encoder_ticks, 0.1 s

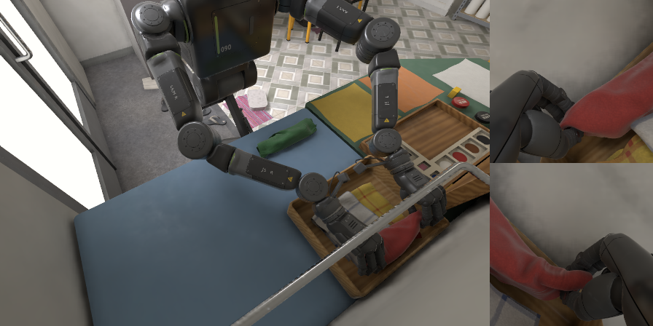R joints 63 9 -64 52 -13 -33 65, 761 -50 64, 60 0 -80, 79 19 59, 0, tips 15 42 123, 22 56 126, 4 56 125, -13 50 122, -28 52 109. L joints 84 21 -112 58 -10 -30 111, 762 143 65, 61 -1 -79, -78 19 -60, 0, tips 16 -41 123, 21 -56 125, 4 -55 125, -13 -51 122, -28 -53 109. Torso joints 262. Base. Camera 719 -355 663, -50 29 -82, 53 85 -2
2760,2145,1318,2637,1905,1678,2788,0,15,42,123,22,56,126,4,56,125,-13,50,122,-28,52,109,3000,2290,768,2708,1936,1705,3305,0,16,-41,123,21,-56,125,4,-55,125,-13,-51,122,-28,-53,109,262,0,0,2048

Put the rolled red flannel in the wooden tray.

2757,2145,1319,2637,1900,1678,2791,0,17,49,121,21,50,123,4,53,124,-13,50,122,-28,52,109,3002,2289,764,2705,1947,1710,3300,0,16,-48,121,21,-52,124,4,-52,124,-13,-51,122,-28,-53,109,262,0,0,2048
